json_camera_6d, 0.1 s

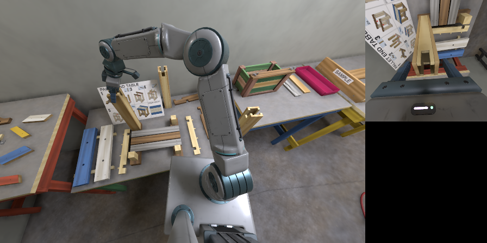R -338 -140 609, -39 54 75, 15 84 -52, 85. Base. Camera 819, 0 -53 -85
{"arm": {"position": [-0.338, -0.140, 0.609], "rotation": [0.909, 0.094, 0.406, 0.147, 0.840, -0.523], "gripper": 0.085}, "base": [0.000, 0.000, 0.000]}

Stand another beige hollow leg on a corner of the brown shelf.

{"arm": {"position": [-0.322, -0.164, 0.582], "rotation": [0.912, 0.107, 0.397, 0.130, 0.842, -0.524], "gripper": 0.085}, "base": [0.000, 0.000, 0.001]}
